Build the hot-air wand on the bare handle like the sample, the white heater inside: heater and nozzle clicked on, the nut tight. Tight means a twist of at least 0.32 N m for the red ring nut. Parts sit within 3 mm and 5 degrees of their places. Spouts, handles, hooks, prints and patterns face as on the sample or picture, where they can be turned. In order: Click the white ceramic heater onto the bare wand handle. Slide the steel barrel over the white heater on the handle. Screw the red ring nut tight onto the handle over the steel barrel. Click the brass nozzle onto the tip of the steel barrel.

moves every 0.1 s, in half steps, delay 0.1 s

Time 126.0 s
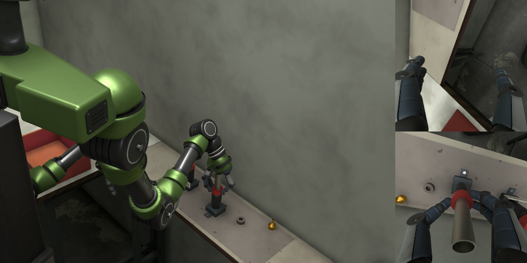C534 R533767562500600500413500549031t500475644i512522646m488524647e481730494 L443779591537584539462552424126t500575645i512426647m488426647e372739519

hold
hold
hold
R498498499500510500500
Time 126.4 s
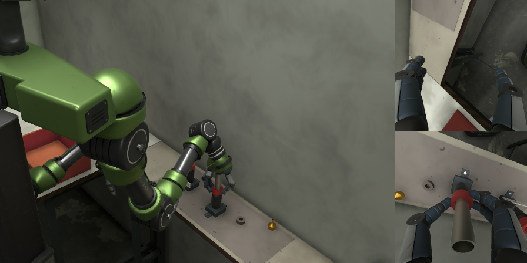C534 R533767562499600500409499542031t500475644i512522646m488524647e480731494 L443779591537584539462552424126t500575645i512426647m488426647e372739519

R498498499500518500500
R498498499500524500500
R498498499500526500500
R498498499500526500500
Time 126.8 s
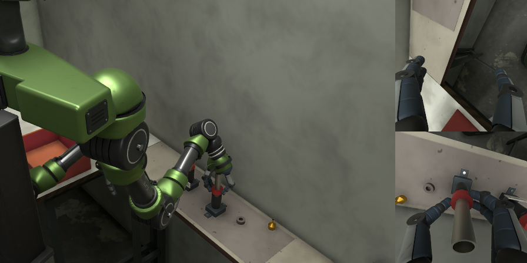C534 R533767562499600500413499550031t500475644i512522646m488525647e481730495 L443779591537584539462552424126t500575645i512426647m488426647e372739519

R498498499500496500500
hold
hold
Rt500530487i500478491m500471488
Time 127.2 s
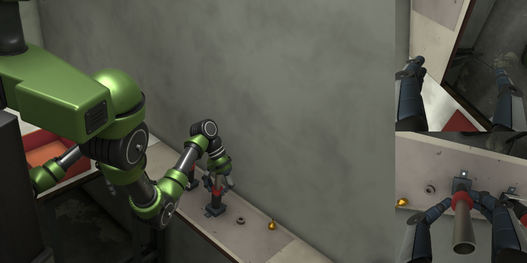C534 R532767561499600500414499551031t500476644i512521646m488525647e481730495 L443779591537584539462552424126t500575645i512426647m488426647e372739519

hold
Rt500521492i500484494m500479493
R500498500501502498500t500506499i500495499m500494499
R497498497501504498500t500499500i500501500m500501500
R497496497t500498500i500502500m500502500
R497492497t500497500i500503500m500503500
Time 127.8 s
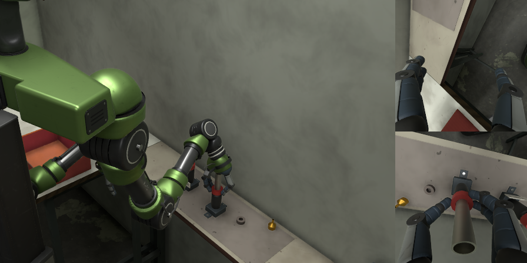C534 R532767561499600501415499552033t500474645i512522646m488527647e481730495 L443779591537584539462552424126t500575645i512426647m488426647e372739519

R498478499t500496500i500505500m500504500
R497464495t500489500i500513500m500508500
R493452481508500497500t500491501i500511500
R485446463515500492500t500495501
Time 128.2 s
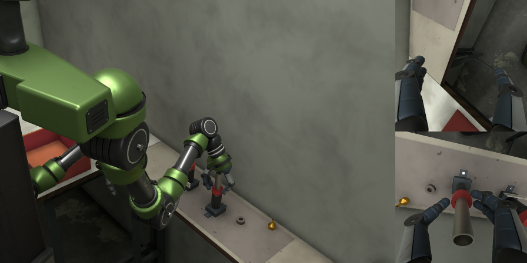C534 R532765561500600501415499552044t500468645i512528646m488531647e481730495 L443779591537584539462552424126t500575645i512426647m488426647e372739519

R480438438526498485500
R476430415534498482500
R477420401537498479500
R481414394537498479500
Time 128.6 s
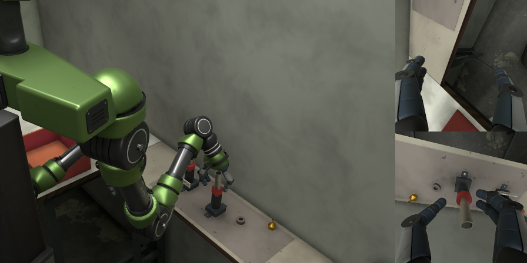C534 R530755554506599513414498552055t500463646i512535646m488536647e476735484 L443780591537584539462552424126t500575645i512426647m488426647e372739519

R487410393535498478500
R494410394532498475500
R506412399529498472500
R519420408525498471500
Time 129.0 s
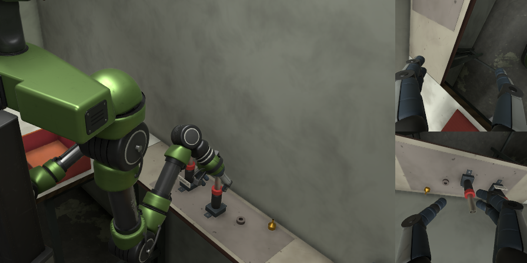C534 R528740537518592534414499550055t500463646i512536646m488536647e467739466 L443779591537584539462552424126t500575645i512426647m488426647e372739519

R538442429517498475500
R558470455508500478500
R581506486500500484500
R597536510492500491500
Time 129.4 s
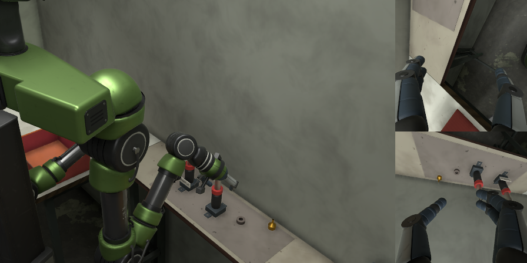C534 R533730524530585544413506549055t500463646i512536646m488536647e461739456 L443779591537584539462552424126t500575645i512426647m488426647e373739519

R604560527489500498500
R603574534485500503500
R599582536483500507500
R596586536484500510500
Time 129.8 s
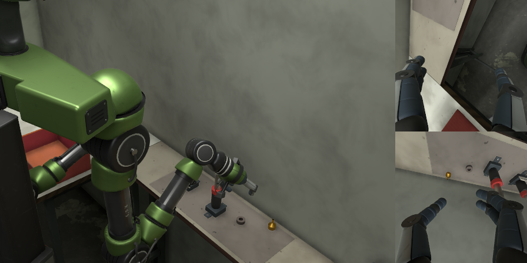C534 R550738527533586539413511549055t500463646i512536646m488536647e466739462 L443780591537584539462552424126t500575645i512426647m488426647e373739519

R593590539483500514500
R592592540481500515500
R589594541480500517500
R585596539479500521500
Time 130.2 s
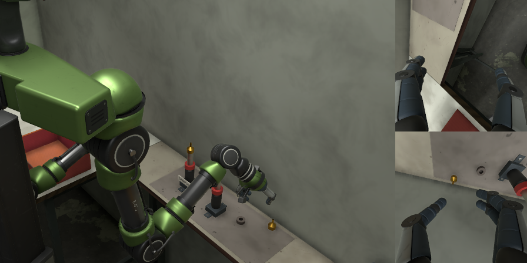C534 R566753534526592531412509547055t500463646i512536646m488536647e477737471 L443779591537584539462552424126t500575645i512426647m488426647e372739519

R576592537478500523500
R565584535479500524500
R546566527482500521500
R528544519487500515500
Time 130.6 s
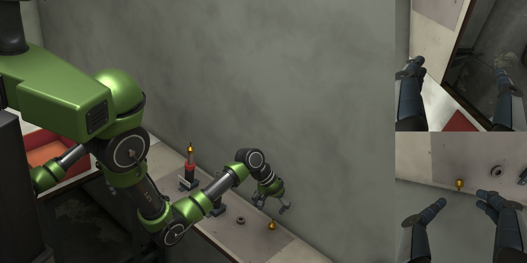C534 R579769540514597519412504547055t500463646i512536646m488536647e491732483 L443779591537584539462552424126t500575645i512426647m488426647e372739519

R513522509492500509500
hold
hold
hold
